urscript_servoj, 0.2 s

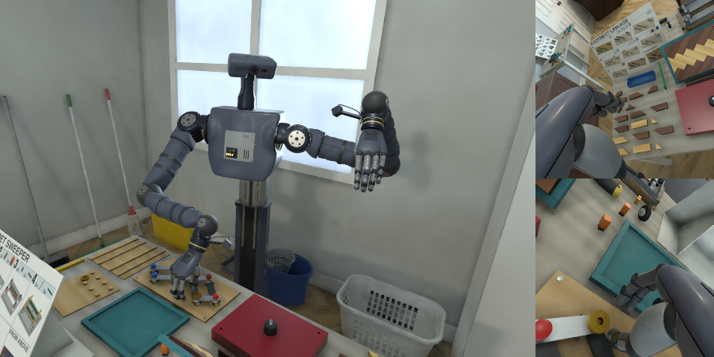R joints 42 15 -79 92 7 -89 91, 498 -21 47, 0 0 -100, 95 -30 0, 31, tips 15 24 124, 23 70 125, 6 70 125, -10 40 66, -21 39 60. L joints 8 78 34 116 83 -99 19, 407 453 471, 0 0 -100, -100 0 0, 96, tips 15 12 123, 21 -106 124, 4 -106 125, -13 -107 122, -28 -104 102. Torso joints 783. Base. Camera 1260 415 718, -92 -24 -30, -27 96 6
servoj([0.7346, 0.2678, -1.3711, 1.6094, 0.1225, -1.5519, 1.5897]) # right
rq_move(174) # right
set_thumb([0.015, 0.024, 0.124]) # right
set_index([0.023, 0.070, 0.125]) # right
set_middle([0.006, 0.070, 0.125]) # right
set_ring([-0.010, 0.040, 0.066]) # right
set_little([-0.021, 0.039, 0.060]) # right
servoj([0.1445, 1.3687, 0.5975, 2.0196, 1.4482, -1.7254, 0.3336]) # left
rq_move(0) # left
set_thumb([0.015, 0.012, 0.123]) # left
set_index([0.021, -0.106, 0.124]) # left
set_middle([0.004, -0.106, 0.125]) # left
set_ring([-0.013, -0.107, 0.122]) # left
set_little([-0.028, -0.104, 0.102]) # left
set_torso([0.783])
set_base([0.000, 0.000, 0.0000])

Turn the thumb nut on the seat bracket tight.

servoj([0.7355, 0.2172, -1.3694, 1.5627, 0.1116, -1.5532, 1.5953]) # right
set_thumb([0.016, 0.025, 0.124]) # right
set_ring([-0.010, 0.040, 0.065]) # right
servoj([0.1441, 1.3659, 0.5993, 2.0184, 1.4468, -1.7270, 0.3309]) # left
set_base([0.000, 0.000, 0.0004])
